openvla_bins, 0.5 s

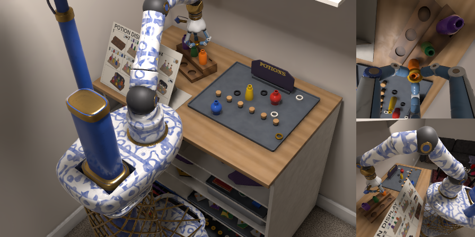R 89 -345 2106, 9 69 72, 79 -49 37, 26, tips 0 -22 132, 18 9 132, -18 10 132. Base. Camera 1409, -7 -70 -71

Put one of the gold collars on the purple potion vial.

90 80 187 131 140 139 20 128 128 128 128 128 128 128 128 128 128 128 128
